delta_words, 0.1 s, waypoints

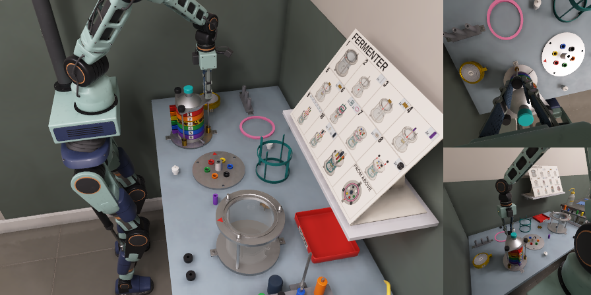R -56 855 1282, 0 100 -1, 20 -1 -98, 25. Base. Camera 1065, 0 67 75, 100 0 0

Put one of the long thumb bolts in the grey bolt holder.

R up 5 tipaway 0 close 25 B500500500
